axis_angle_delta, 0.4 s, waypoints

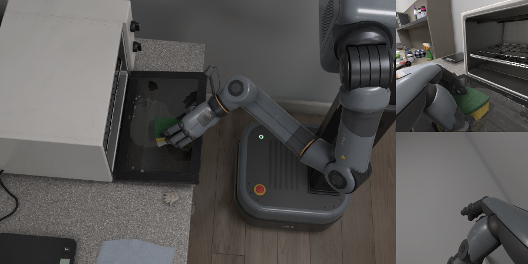R 533 -112 1385, 58 80 -14, 77 -48 43, 96, tips 17 -13 122, 29 106 124, 6 107 125, -18 107 121. L 485 214 946, 60 -10 -80, -43 -88 -22, 44, tips 17 -16 124, 26 -74 125, 6 -78 125, -15 -72 121. Camera 419 884 2312, 0 -44 -90, -100 -8 4

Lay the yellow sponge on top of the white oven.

right position: 0.0 0.0 0.0
left position: 1.1 4.7 1.8; rotation: 0.00 0.03 -1.00 2.1; gripper: 2.9; thumb: 0.0 -0.6 0.0; index: 0.0 0.2 0.0; middle: 0.0 0.4 -0.1; ring: 0.0 0.1 -0.1
